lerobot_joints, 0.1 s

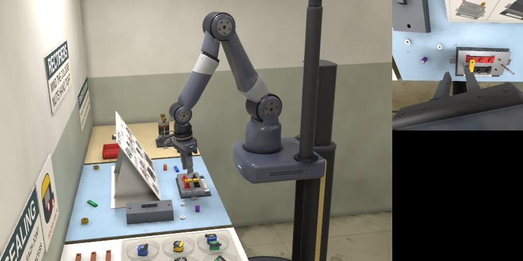R joints -12 36 112 -2 38 -6, 374 63 127, -10 -4 -99, 33 -94 0, 32. Torso joints 581. Base. Camera 562 1568 771, -14 -94 -31, -99 15 -2
{"j1.pos": -11.9, "j2.pos": 35.7, "j3.pos": 112.0, "j4.pos": -1.5, "j5.pos": 38.2, "j6.pos": -6.0, "grip.pos": 29, "t1.pos": 580.5, "forward.pos": 0.0, "left.pos": 0.0, "turn_left.pos": 0.0}

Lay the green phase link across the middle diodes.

{"j1.pos": -15.1, "j2.pos": 39.6, "j3.pos": 104.7, "j4.pos": -3.0, "j5.pos": 44.7, "j6.pos": -10.3, "grip.pos": 29, "t1.pos": 580.5, "forward.pos": -0.1, "left.pos": 0.1, "turn_left.pos": 0.0}
